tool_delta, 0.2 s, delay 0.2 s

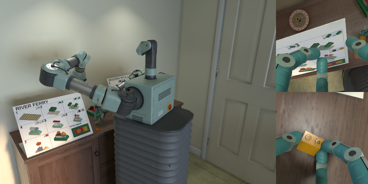R -305 706 1429, -46 87 -17, -35 0 94, 22, tips 0 -42 147, 7 3 147, -7 3 148. L -406 402 1298, -35 87 36, 61 -8 79, 31, tips 0 48 147, 10 -6 146, -9 -5 147. Base. Camera 728, 0 32 95, 100 -1 0

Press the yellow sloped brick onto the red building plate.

R501500498500500500511t500530489i466480467m534481467 L500500500500500500499t500500500i500500500m500500500 B500500500
